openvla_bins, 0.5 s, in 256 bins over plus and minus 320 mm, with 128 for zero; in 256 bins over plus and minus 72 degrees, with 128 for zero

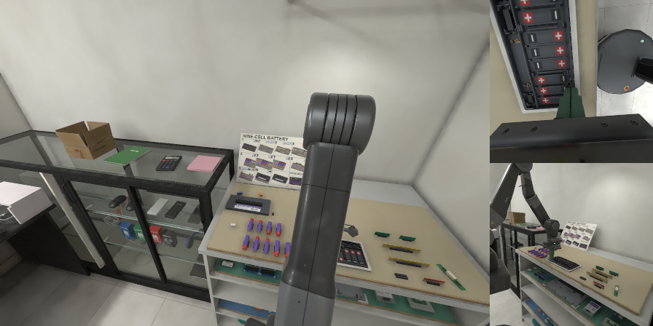R 273 336 729, 0 87 50, -21 49 -85, 0. Base. Camera 1552, 0 -87 -50

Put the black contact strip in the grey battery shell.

128 130 129 128 128 128 0 128 128 128
